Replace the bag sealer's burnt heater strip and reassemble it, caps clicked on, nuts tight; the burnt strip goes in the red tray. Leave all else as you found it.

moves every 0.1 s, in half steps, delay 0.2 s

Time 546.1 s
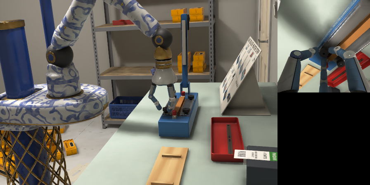C516 R519603541500600500599500510031t500476646i520512647m479512646e460490564

R500500500500382500500
R500500500500382500500
R500502500502382499500
R500504500500382500500t500502500i497498500m502499500
R500506500499382498500t500505500i496497500m504498500
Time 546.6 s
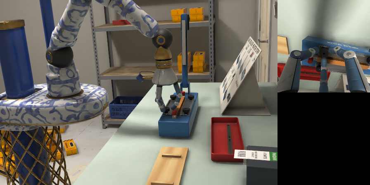C516 R519603541500600500534500594032t500476646i520512647m479512646e456492556

R500506500499390498500i495497500
R498504501500432500500t500505500i495497500m504498500
R500502500500476500500t500505500i500499499m504498500
Rt500502499i497497498m502499499
Rt500506497i490493495m508495496
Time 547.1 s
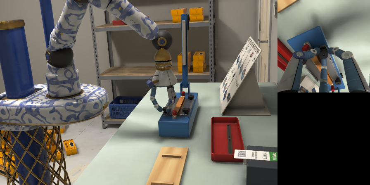C516 R519604541500600500460500592023t500481647i517511648m483510647e454494550

R500500500500510500500t500509495i486491493m511493494
R500500500500550500500
R500500500500594500500i488492494
R500500500500614500500i487492493
R500500500502618499500t500510495i485492492m511491493
